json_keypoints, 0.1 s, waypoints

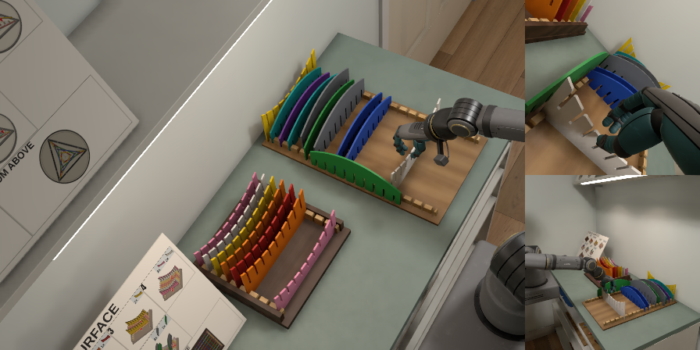R 406 -241 89, 5 0 -100, 100 0 5, 12, tips 12 27 104, 18 52 105, 4 52 105. Base. Camera 10 623 1453, 40 -40 -83, -83 -55 -14
{"arm": {"points": [400.3, -240.7, 209.2, 389.7, -240.6, 88.6, 421.9, -240.5, 90.1], "thumb": [12.2, 27.1, 104.0], "index": [17.5, 51.9, 105.5], "middle": [3.6, 51.9, 105.2]}, "base": [0.0, 0.0, 0.000]}

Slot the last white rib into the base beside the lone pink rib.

{"arm": {"points": [400.4, -240.3, 188.2, 390.0, -240.3, 67.6, 422.2, -240.1, 69.1]}, "base": [0.1, 0.0, 0.000]}
